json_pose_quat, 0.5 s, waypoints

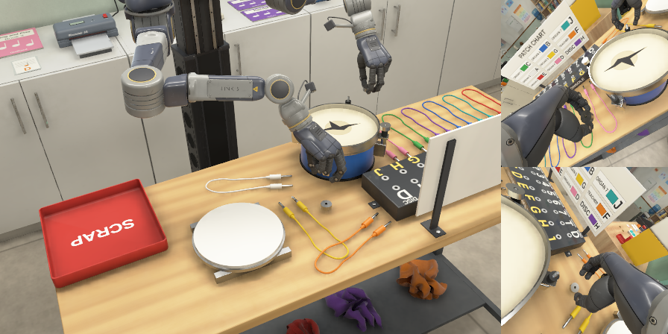R 572 -5 94, 0 0 -100, 90 44 0, 35, tips 15 22 124, 24 72 125, 7 72 125, -10 41 62, -22 40 56. L 362 303 139, -1 -1 -100, -99 14 1, 19, tips 15 -30 124, 24 -65 125, 6 -64 125, -10 -43 56, -22 -42 51. Base. Camera 1361 -614 866, -71 37 -60, 50 86 -6
{"right": {"position": [0.572, -0.005, 0.094], "rotation": [0.002, 0.529, 0.849, 0.001], "gripper": 0.035, "thumb": [0.015, 0.022, 0.124], "index": [0.024, 0.072, 0.125], "middle": [0.007, 0.072, 0.125], "ring": [-0.010, 0.041, 0.062], "little": [-0.022, 0.040, 0.056]}, "left": {"position": [0.362, 0.303, 0.139], "rotation": [0.006, 0.657, -0.754, -0.002], "gripper": 0.019, "thumb": [0.015, -0.030, 0.124], "index": [0.024, -0.065, 0.125], "middle": [0.006, -0.064, 0.125], "ring": [-0.010, -0.043, 0.056], "little": [-0.022, -0.042, 0.051]}, "base": [0.000, 0.000, 0.000]}

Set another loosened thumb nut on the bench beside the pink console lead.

{"right": {"position": [0.467, 0.027, 0.161], "rotation": [0.002, 0.694, 0.720, 0.000], "gripper": 0.036, "ring": [-0.010, 0.041, 0.066], "little": [-0.021, 0.040, 0.059]}, "left": {"position": [0.363, 0.340, 0.061], "rotation": [0.002, 0.441, -0.898, 0.002], "gripper": 0.005, "thumb": [0.016, -0.046, 0.119], "index": [0.023, -0.056, 0.123], "middle": [0.006, -0.057, 0.123], "ring": [-0.010, -0.043, 0.055], "little": [-0.021, -0.041, 0.052]}}
